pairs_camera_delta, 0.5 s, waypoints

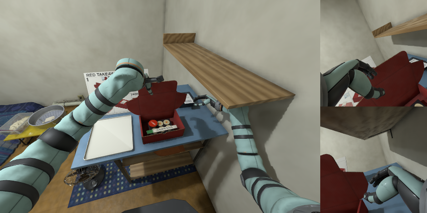R 206 -26 627, -91 22 36, 13 -67 73, 26, tips 13 20 105, 18 58 106, 4 58 105. L -45 -81 495, 28 49 83, 22 80 -55, 36, tips 13 -15 105, 18 -64 106, 3 -64 106. Base. Head -11 36. Camera 1386, 2 -74 -68

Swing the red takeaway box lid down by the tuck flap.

R: position x=+0 y=+0 z=+0 grip=-1 index index_x=+0 index_y=+1 index_z=+0 | L: position x=-10 y=-57 z=+27 rotation rx=+3.4 ry=+2.6 rz=-2.3 grip=+1 thumb thumb_x=+0 thumb_y=+1 thumb_z=+0 index index_x=+0 index_y=-1 index_z=+0 middle middle_x=+0 middle_y=-1 middle_z=+0 | base forward=+0 left=+1 turn_left=+0.0
